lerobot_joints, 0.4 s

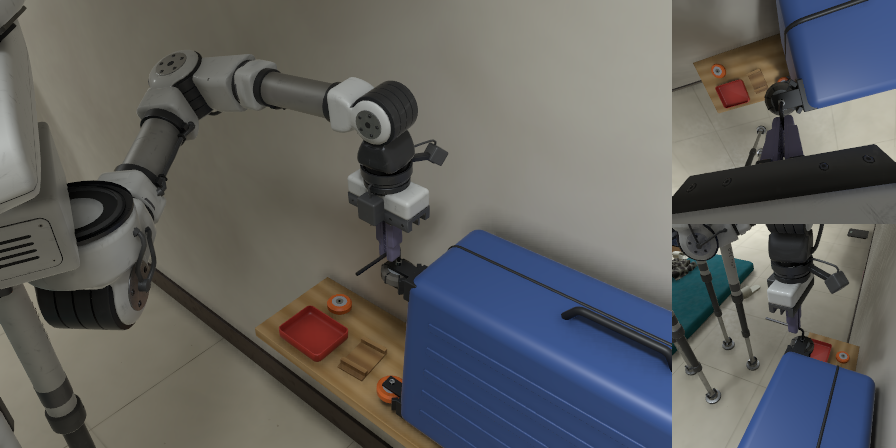R joints -61 107 74 122 72 93 -83, 636 -25 367, 8 2 -100, 32 -95 1, 4. Torso joints 505. Base. Camera 285 -598 878, 34 75 -57, 90 -43 -2
{"j1.pos": -60.9, "j2.pos": 107.5, "j3.pos": 73.9, "j4.pos": 122.4, "j5.pos": 71.5, "j6.pos": 92.6, "j7.pos": -83.3, "grip.pos": 3, "t1.pos": 505.5, "forward.pos": 0.0, "left.pos": 0.0, "turn_left.pos": 0.0}

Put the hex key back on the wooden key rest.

{"j1.pos": -60.9, "j2.pos": 107.9, "j3.pos": 73.1, "j4.pos": 121.7, "j5.pos": 70.6, "j6.pos": 93.3, "j7.pos": -82.3, "grip.pos": 0, "t1.pos": 505.5, "forward.pos": 0.0, "left.pos": 0.1, "turn_left.pos": 0.0}
